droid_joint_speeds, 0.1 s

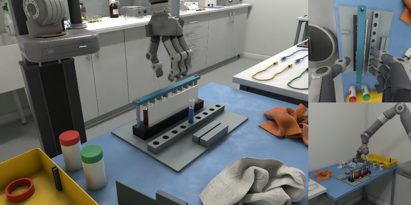R joints -32 22 -6 113 -12 42 7, 540 228 180, 16 2 -99, 97 17 16, 56, tips 0 -39 176, 30 40 178, 0 40 178, -30 41 178. Torso joints 775. Camera 1157 -250 435, -75 51 -42, 57 82 -2

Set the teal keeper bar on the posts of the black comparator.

[-0.11, -0.48, -0.02, 0.26, -0.16, 0.27, 0.05, 0.53, 0.000, 0.000, 0.000, 0.000, 0.000, 0.000, 0.000, 0.000, 0.000, 0.000, 0.000, 0.000, 0.000]
